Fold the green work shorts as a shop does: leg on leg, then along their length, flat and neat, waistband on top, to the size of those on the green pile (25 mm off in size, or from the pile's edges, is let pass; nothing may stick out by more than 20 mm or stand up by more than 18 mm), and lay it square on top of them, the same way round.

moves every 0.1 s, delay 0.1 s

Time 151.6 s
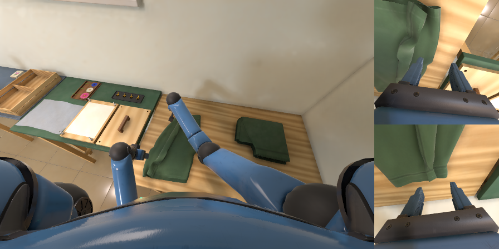C557 R485675390505591540401500513061e523629298 L436678314503596527401500514060e451649224 E500557

R500500498499501504503 L504500501500501503505
R499501496498501508506 L509500502501502507510
R500502494497501510500 L513500503501503509500
R501502493497501510510 L515499504501503509514
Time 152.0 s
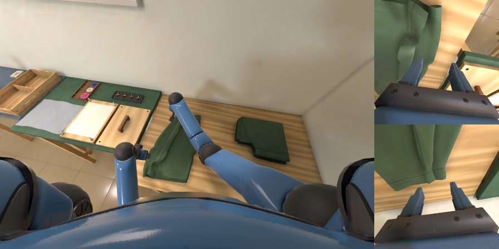C557 R485676389497593538402490515061e525631297 L439678314496596528402491516070e447649223 E500557

R501502492498501510500 L516499505501503508500
R501502492498501510503 L517499505500503508505
R501502491497501509500 L517500505500503508500
R501502491497501509503 L516500504500503508500
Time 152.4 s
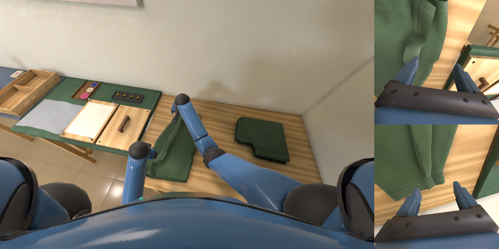C557 R485677385484592534404477517074e530634294 L447678317484594529405478521080e442650226 E500557

R501503491497502510500 L516499504500502509500
R502503491497502510504 L517500503499501510504
R501503491497501510500 L517501503498501510500
R501503492497501510503 L518502503498500509500
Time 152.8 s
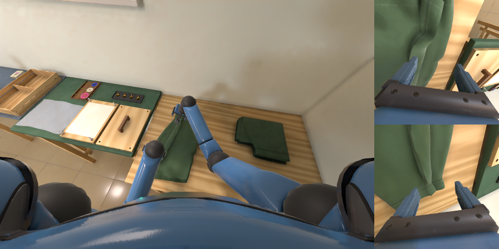C557 R486678381470590531409463521081e534638291 L454678318471591528410464523084e440651233 E500557

R501503492497501509500 L518503503498500509500
R501503492497501509503 L517503502498501510504
R500504493497501510500 L515503502498501510500
R499504495498501510504 L513504502498501509500
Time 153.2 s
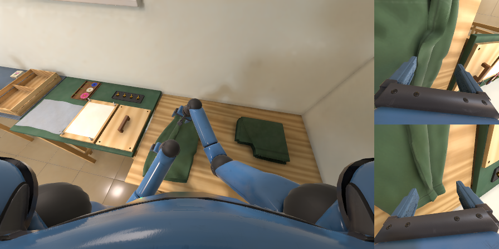C557 R486679378458587527416452524087e538640287 L461679319458587526416452525088e442652241 E500557

R500504496498501510500 L509504501498500509500
R499504497497501509500 L504505501498500509500
R498507499498501505500 L501507501
R498511500 L499510500499500502503
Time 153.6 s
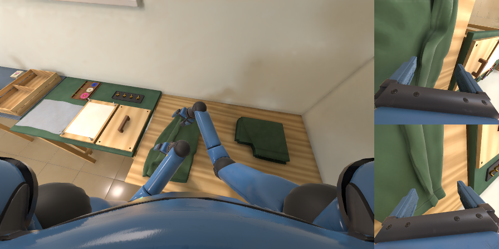C557 R486681377449582525422443527091e540641286 L464681320448582524422443526088e445652245 E500557

R497513500 L497513500
R496514501 L496515501
R496513501 L496513501
R497510501 L497510501500501499503
